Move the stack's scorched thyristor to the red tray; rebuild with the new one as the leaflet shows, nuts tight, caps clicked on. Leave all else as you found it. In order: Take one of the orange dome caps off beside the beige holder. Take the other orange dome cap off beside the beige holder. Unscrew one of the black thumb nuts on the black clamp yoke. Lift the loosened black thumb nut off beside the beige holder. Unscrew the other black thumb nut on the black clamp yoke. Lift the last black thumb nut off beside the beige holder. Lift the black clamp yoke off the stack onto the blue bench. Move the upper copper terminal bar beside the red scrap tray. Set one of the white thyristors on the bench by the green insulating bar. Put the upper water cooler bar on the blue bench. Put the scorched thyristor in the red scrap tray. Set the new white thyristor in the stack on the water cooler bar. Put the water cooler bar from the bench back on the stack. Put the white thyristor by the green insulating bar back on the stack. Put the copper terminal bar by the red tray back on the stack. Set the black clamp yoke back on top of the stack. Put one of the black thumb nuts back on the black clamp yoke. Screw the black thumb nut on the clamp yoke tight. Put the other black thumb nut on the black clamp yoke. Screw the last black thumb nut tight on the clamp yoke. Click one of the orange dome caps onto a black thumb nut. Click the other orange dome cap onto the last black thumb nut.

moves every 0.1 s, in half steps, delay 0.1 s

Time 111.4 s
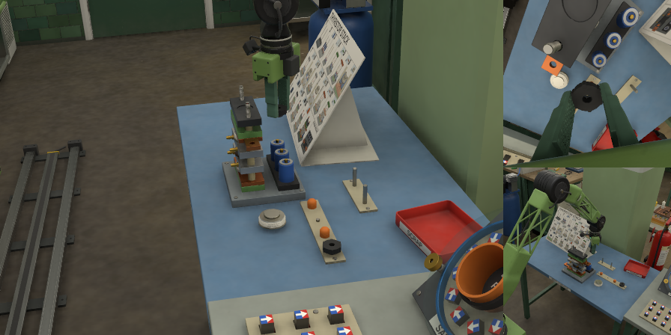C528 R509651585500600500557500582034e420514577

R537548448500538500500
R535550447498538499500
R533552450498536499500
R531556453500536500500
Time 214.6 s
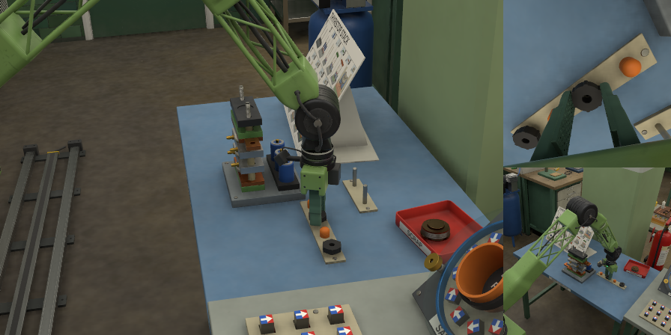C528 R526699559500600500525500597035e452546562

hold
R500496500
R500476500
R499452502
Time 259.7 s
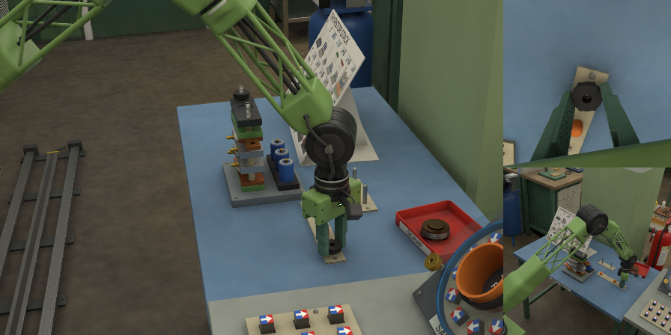C528 R530699531500600500423500437035e453550544

R500478500
R499458502500496500500
R491442513500484500500
R484440526500472500500
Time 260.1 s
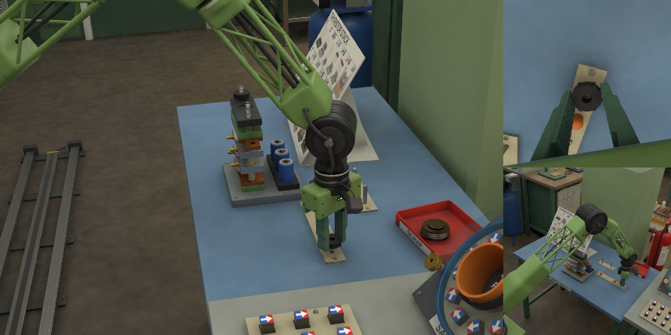C528 R530694531501600500423500436035e451548545

R477440535500466500500
R473442542500466503500
R471444545500466503500
R469444547500464500500
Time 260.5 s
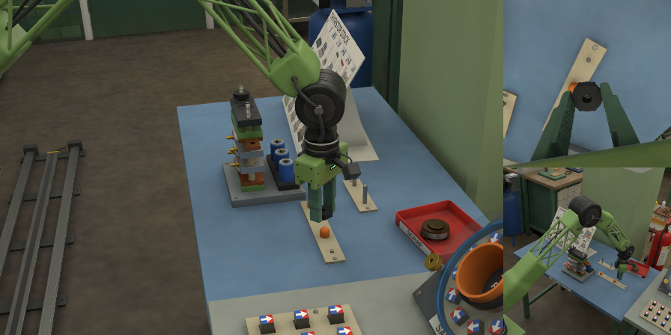C528 R526681538501600500440500420035e444537550

R469446547500464500500
R470446550502464501500
R468450549502464501500
R468448549500464500500
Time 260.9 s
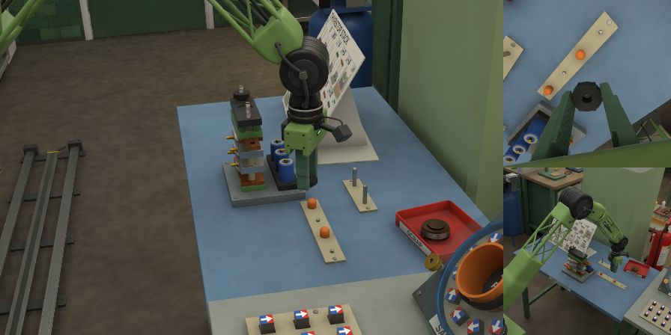C528 R518668550501600500468500405035e433525558

R467448550499464502500
R467450550499464502500
R468452549502466501500
R467452550502466501500
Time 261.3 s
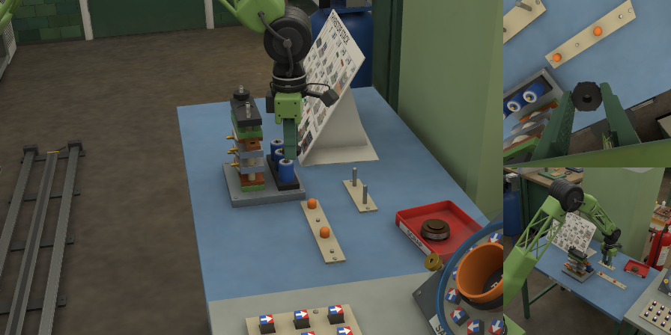C528 R511657560500600500494500400035e423516565

R467452550500464500500
R468450553500464500500
R468452553500464503500
R468454553500464503500
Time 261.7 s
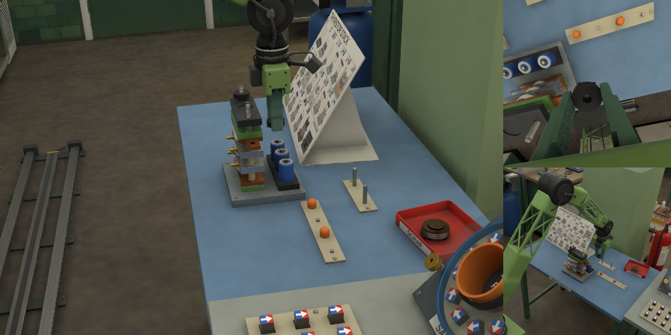C528 R505648570501600500518500402035e416511570

R466456552500464500500
R465456553500466500500
R465460553500466500500
R467466550502468501500
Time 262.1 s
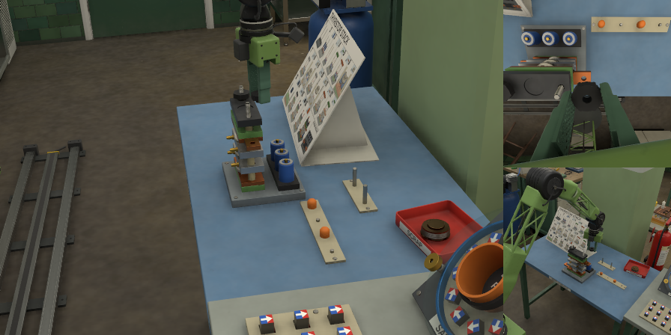C528 R497638582500600500543500410035e406504575

R475480539502476501500
R484496526500484500500
R492502511500492500500
R498500503
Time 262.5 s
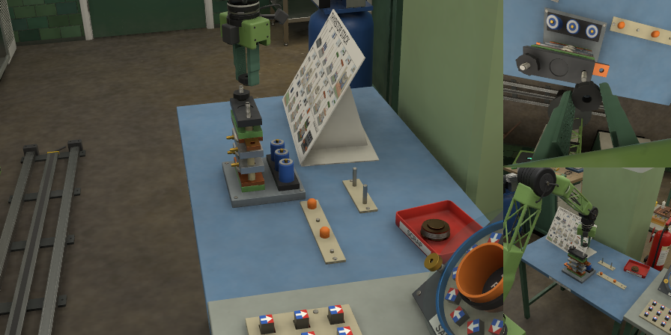C528 R492634590500600500560500420034e400501579

hold
hold
R499520502
R499540502500498500500
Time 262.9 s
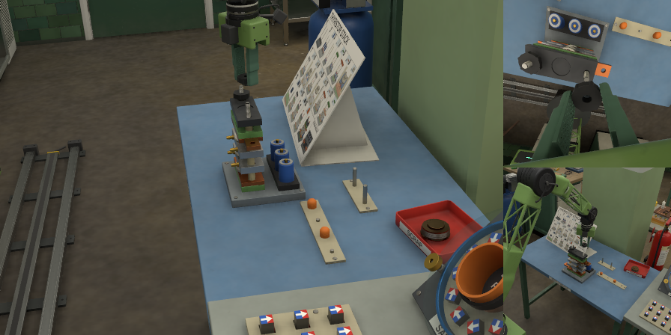C528 R492634591500600500561500420034e400501579

R499550502
R499546502
R500542500
R500540500
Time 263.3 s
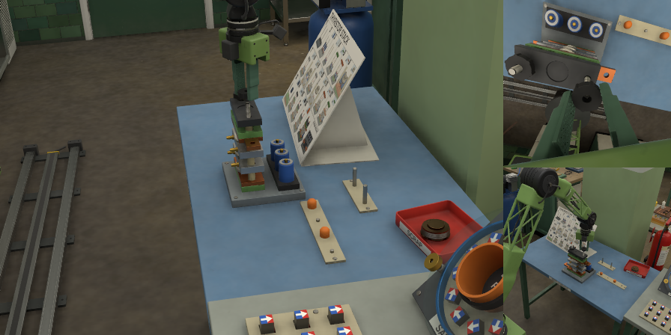C528 R491643591500600500561500421034e405504580

R500532500
R500524500
R498514499
hold
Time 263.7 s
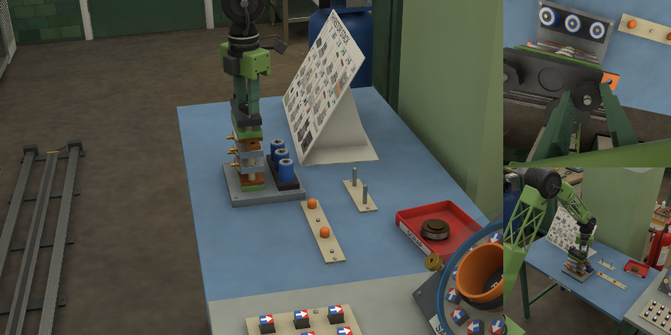C528 R491650591500600500561500421034e409507581

hold
R500502500500508500500
R499502502499520502500
R499502502499544502500
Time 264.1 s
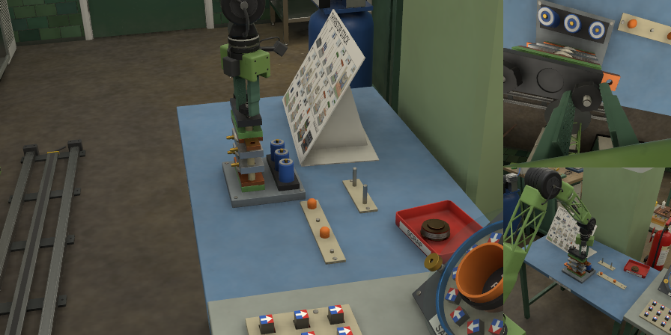C528 R491651591500600500558500418034e409507581

R500502500500568500500
R500502500500580500500
R500502500500582500500
R500502500500582500500
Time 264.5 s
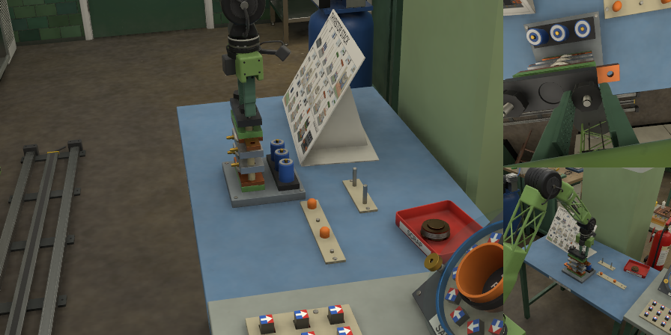C528 R491651591500600500511500401034e409507581

R500502500500582500500
R500502500500580500500
R500502500500580500500
R500502500500582500500
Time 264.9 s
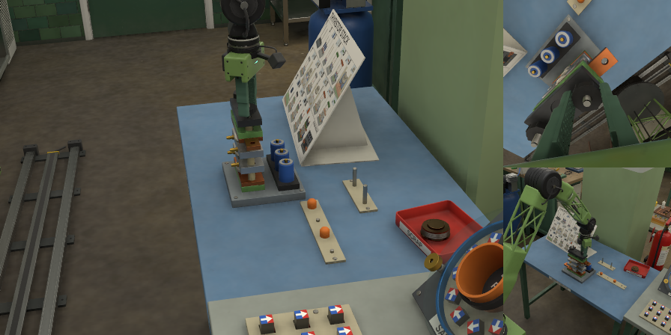C528 R491651591500600500453500412034e409507581

R500502500500582500500
R500502500500580500500
R500502500500580500500
R498502499500582500500
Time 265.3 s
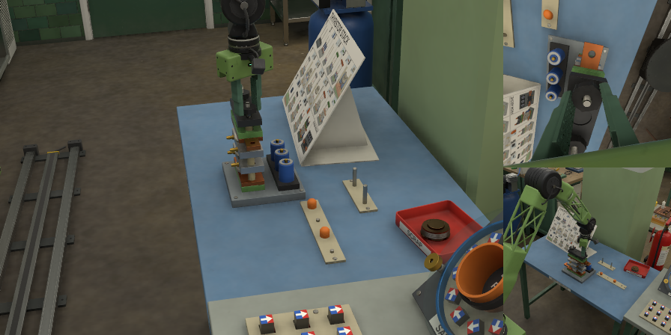C528 R491651591500600500415500448034e409507581

R498502499500582500500
R498502499500582500500
R498502499500580500500
R498502499500580500500
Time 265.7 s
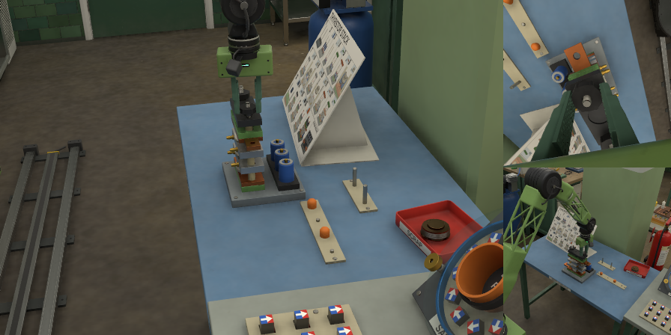C528 R492651591500600500400500507034e409507581

R498502499500582500500
R498502499500582500500
R498502499500580500500
R498502499500580500500
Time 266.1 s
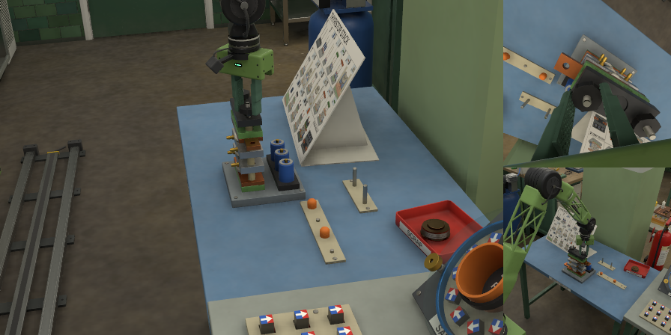C528 R492651591500600500427500568034e409507581

R498502499500582500500
R498502499500564500500
R497502500500530500500
R497502500500508500500
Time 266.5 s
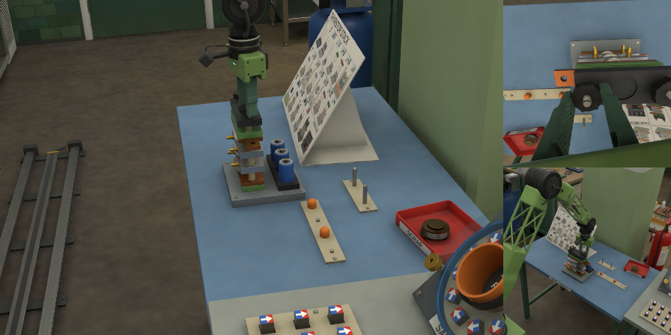C528 R492651591500600500467500594034e409507581

hold
hold
R497502500500492500510
R497502500500480500500
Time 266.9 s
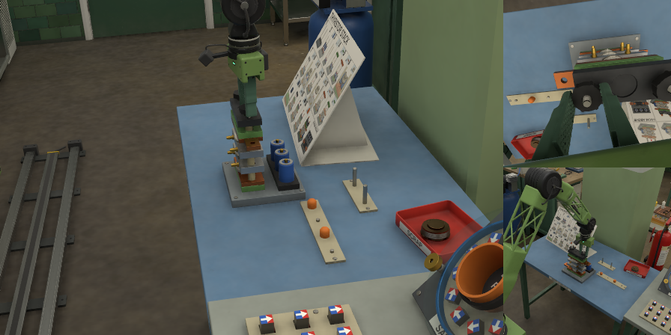C528 R492651591500600500469500595034e409507581

R498502499500454500500
R500500500500430500500
R500500500500420500500
R500500500500420500500
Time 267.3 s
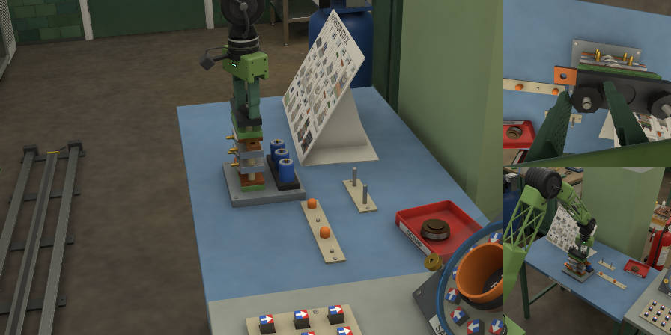C528 R491651591500600500435500576044e409507581

R500500500500420500500
R500498500500418500500
R500498500500418500500
R500500500500418500500
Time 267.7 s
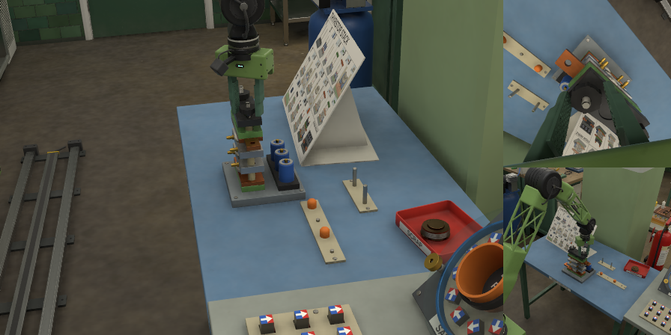C528 R491651591500600500405500532044e409507581

R500502500500420500500
R500500500500420500500
R500500500500418500500
R500500500500418500500
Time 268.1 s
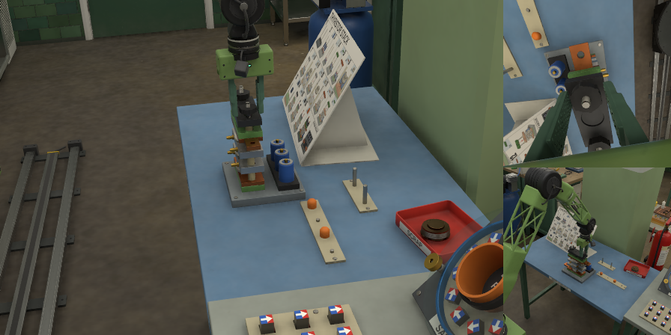C528 R491651591500600500404500472044e409507581

R500500500500418500500
R500500500500420500500
R500500500500420500500
R500500500500418500500
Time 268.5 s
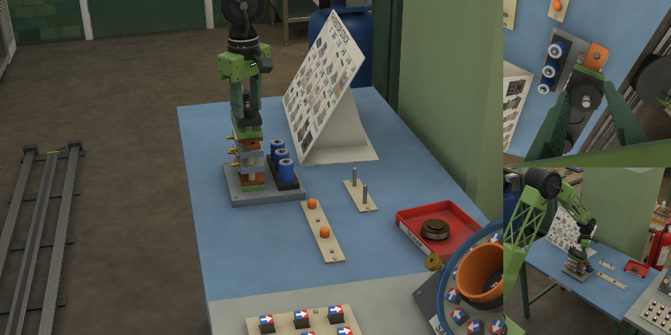C528 R491651591500600500438500421044e409507581

R500500500500418500500
R500500500500420500500
R500500500500420500500
R500500500500418500500
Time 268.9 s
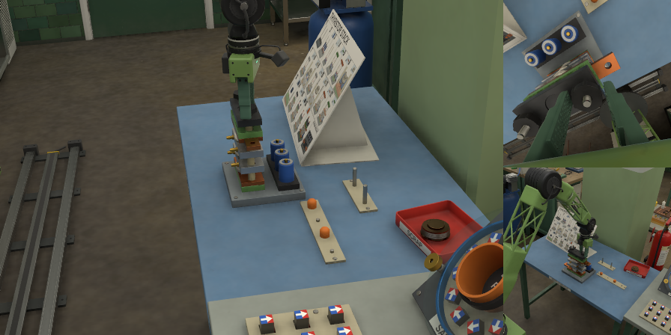C528 R491651591500600500495500400044e409507581

R500500500500418500500
R500500500500418500500
R500498500500418500500
R501500498500420500500
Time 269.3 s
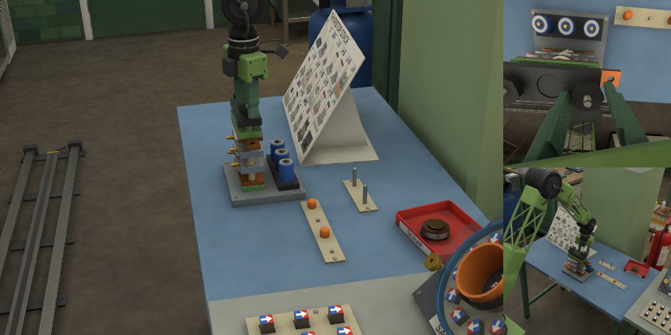C528 R491651591500600500554500416044e409507581

R501500498500420500500
R500500500500418500500
R499500502498418499500
R500500500498420499500
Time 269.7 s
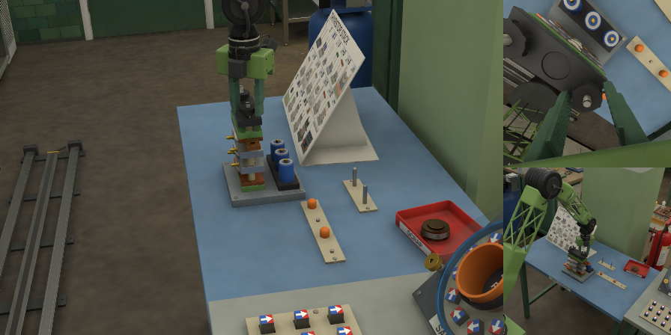C528 R491651591500600500595500470044e409507581

R500500500500420500500
R500500500500418500500
R500500500500418500500
R500500500500418500500
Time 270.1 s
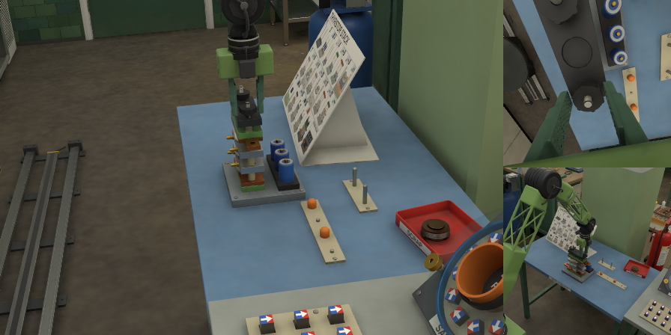C528 R491651591500600500597500523044e409507581

R500500500500418500500
R500500500500420500500
R500500500500420500500
R500500500500418500500
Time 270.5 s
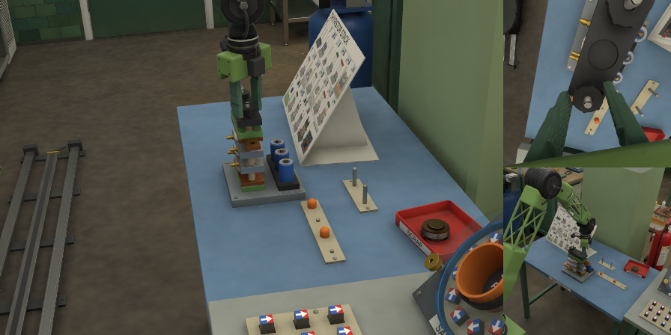C528 R491651591500600500566500575044e409507581

R500498500500418500500
R500498500500430500500
R500500500500460500500
hold
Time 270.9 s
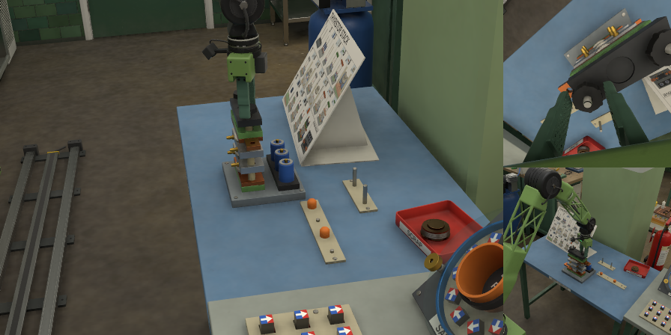C528 R491651591500600500510500599044e409507581

hold
R500500500500508500460
R500500500500520500460
R500500500500546500460
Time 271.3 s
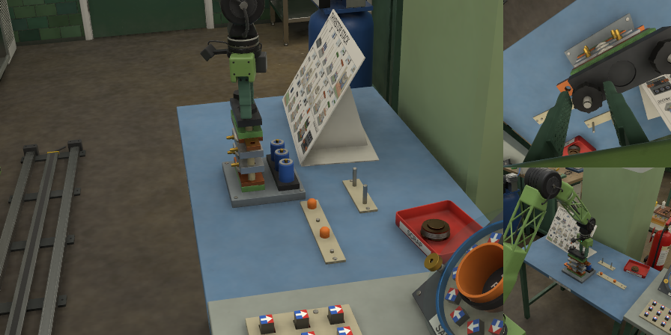C528 R491651591500600500510500599042e409507581

R500500500500570500490
R500500500500580500490
R500500500500580500490
R500500500500580500500
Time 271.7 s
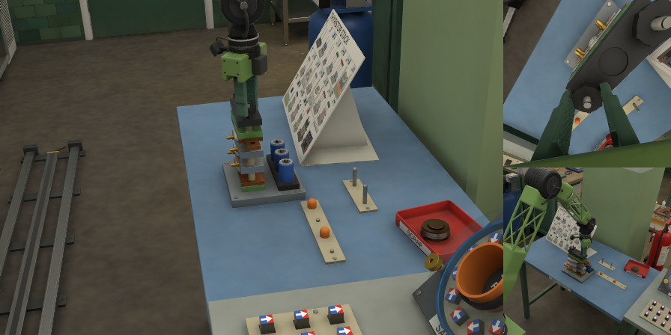C528 R491651591500600500553500585034e409507581

R500500500500582500500
R500500500500582500500
R498500499500582500500
R498500499500582500500
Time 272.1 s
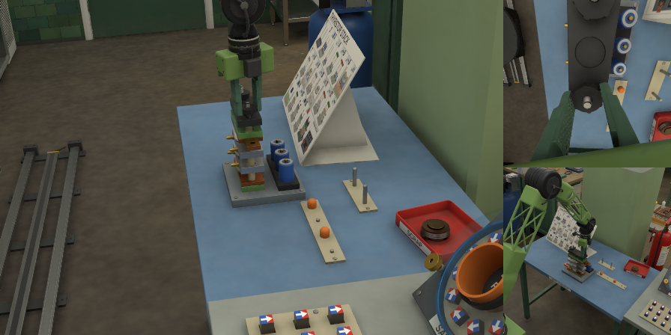C528 R491651591500600500592500539034e409507581

R498500499500582500500
R498500499500580500500
R498500499500580500500
R498500499500582500500
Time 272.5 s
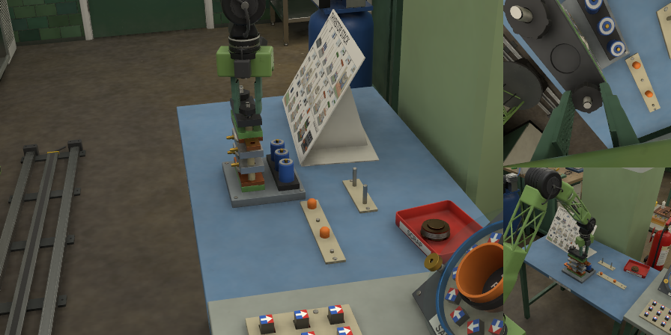C528 R492651591500600500596500471034e409507581

R498500499500582500500
R497500498500582500500
R497500498500582500500
R497500498500582500500
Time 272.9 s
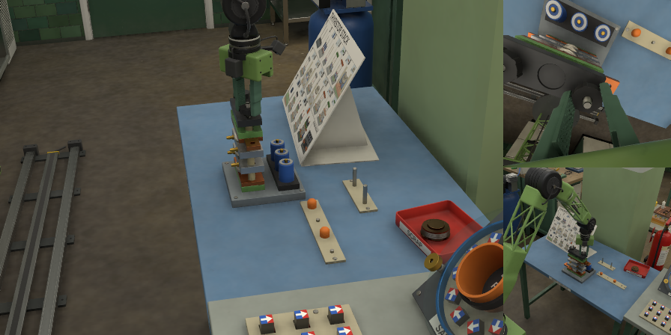C528 R492651591500600500567500426034e409507581

R496500499500582500500
R496500499500582500500
R496500499500580500500
R496500499500580500500
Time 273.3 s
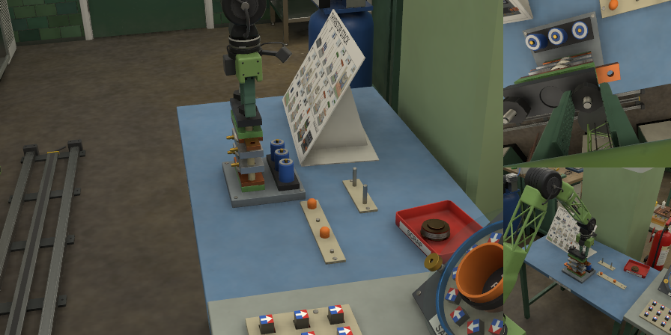C528 R492651591500600500512500401034e409507581

R496500499499582502500
R497500500499582502500
R497500500500582500500
R497500500500582500500
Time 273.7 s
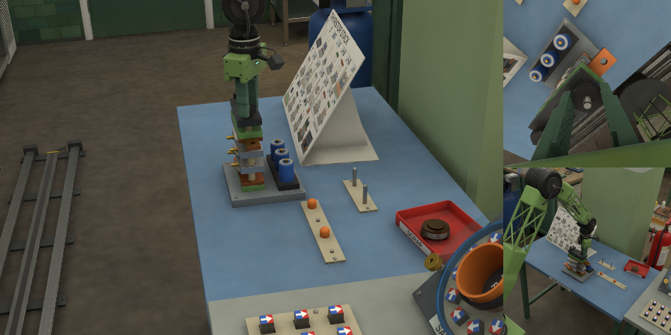C528 R492651591500600500446500416034e409507581

R497500500502582501500
R496500502502580501500
R496500502500580500500
R499500502500582500500
